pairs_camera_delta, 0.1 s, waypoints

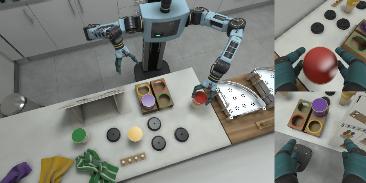R -63 -160 1020, 29 73 62, -82 52 -22, 112, tips 19 -66 131, 19 66 131, -19 66 131, -19 -66 131. L 389 43 996, -34 81 48, -83 -49 25, 72, tips 19 44 131, 19 -44 131, -19 -48 131, -19 48 131. Base. Camera 1087, -2 -41 -91

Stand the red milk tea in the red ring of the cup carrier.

R: position x=-1 y=+1 z=+0 rotation rx=+0.2 ry=-0.1 rz=+0.0 thumb thumb_x=+0 thumb_y=+0 thumb_z=+0 index index_x=+0 index_y=+0 index_z=+0 ring ring_x=+0 ring_y=+0 ring_z=+0 | L: position x=-87 y=-51 z=+2 rotation rx=+0.2 ry=-0.3 rz=+0.2 grip=+1 thumb thumb_x=+0 thumb_y=+0 thumb_z=+0 index index_x=+0 index_y=+0 index_z=+0 middle middle_x=+0 middle_y=+16 middle_z=+0 ring ring_x=+0 ring_y=-16 ring_z=+0 | base forward=+0 left=+0 turn_left=+0.0
